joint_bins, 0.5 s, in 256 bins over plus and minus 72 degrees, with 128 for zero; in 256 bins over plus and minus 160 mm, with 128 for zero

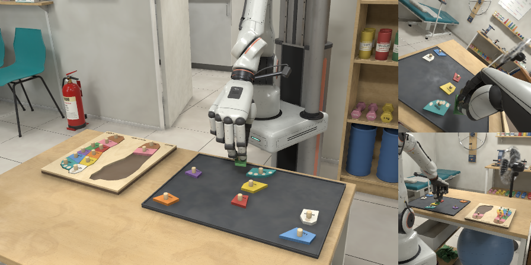R joints -40 -3 126 -25 24 22, 465 332 80, 0 2 -100, 88 47 1, 1, tips 22 54 177, 34 77 178, 9 74 179, -14 58 88, -30 57 80. Torso joints 348. Camera 1140 1082 588, -53 -74 -40, -80 60 -4

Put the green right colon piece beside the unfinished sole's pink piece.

156 130 126 163 126 80 0 128 128 128 128 128 128 128 128 128 128 128 128 128 128 128 128
